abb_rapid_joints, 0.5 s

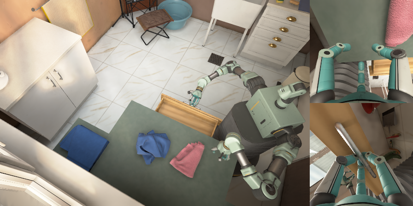R joints -16 61 -7 105 -59 38 -36, 425 -310 719, 60 72 -34, -77 42 -47, 0, tips 0 -7 147, 5 2 146, -4 2 146. L joints 99 40 -87 122 -118 115 30, 405 156 907, 1 0 -100, 97 -26 1, 59, tips 0 37 147, 32 -18 147, -32 -19 146. Torso joints 244. Base. Camera 906 403 2183, -10 -48 -87, -98 21 0
T_ROB_R: MoveAbsJ [-16.0,60.6,-7.2,104.6,-58.6,37.5,-35.9], vmax, fine, tool0;
T_ROB_R: g_MoveTo 0.0;
T_ROB_R: Set_thumb [0.0,-7.2,147.5];
T_ROB_R: Set_index [5.2,1.5,146.5];
T_ROB_R: Set_middle [-4.4,1.6,145.6];
T_ROB_L: MoveAbsJ [99.4,39.7,-86.6,122.3,-117.7,115.2,29.8], vmax, fine, tool0;
T_ROB_L: g_MoveTo 58.6;
T_ROB_L: Set_thumb [0.0,37.5,146.5];
T_ROB_L: Set_index [32.3,-18.4,146.5];
T_ROB_L: Set_middle [-32.2,-18.7,146.5];
Set_torso [244.4];
Set_base [0.0,0.0,0.0];

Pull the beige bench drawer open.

T_ROB_R: MoveAbsJ [-23.1,60.7,-0.5,103.6,-55.8,41.5,-41.5], vmax, fine, tool0;
T_ROB_R: g_MoveTo 44.1;
T_ROB_R: Set_thumb [0.0,24.1,124.8];
T_ROB_R: Set_index [-29.5,-17.4,113.0];
T_ROB_R: Set_middle [28.2,-16.4,113.5];
T_ROB_L: MoveAbsJ [99.4,39.7,-86.6,122.4,-117.7,115.3,29.9], vmax, fine, tool0;
T_ROB_L: g_MoveTo 58.8;
T_ROB_L: Set_thumb [0.0,37.6,146.5];
T_ROB_L: Set_index [32.5,-18.4,146.5];
T_ROB_L: Set_middle [-31.4,-18.0,146.4];
Set_base [0.1,0.1,0.0];
